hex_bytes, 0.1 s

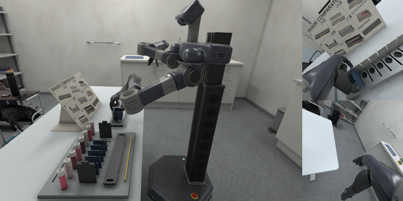R 30 284 1627, 0 100 0, -78 0 63, 96, tips 15 -12 123, 21 106 124, 4 106 125, -13 107 122, -28 104 102. L -207 468 957, 0 100 -1, 100 0 3, 40, tips 15 -9 124, 14 -82 125, 6 -45 63, -10 -43 56, -22 -42 50. Base. Camera 550, 1 38 92, 100 -4 0

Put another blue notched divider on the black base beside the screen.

800800800800800800000800800800800800800800800800800800800800800800800800800800800800BAE7EE9088187E870F825800800800800800800800800800800800800
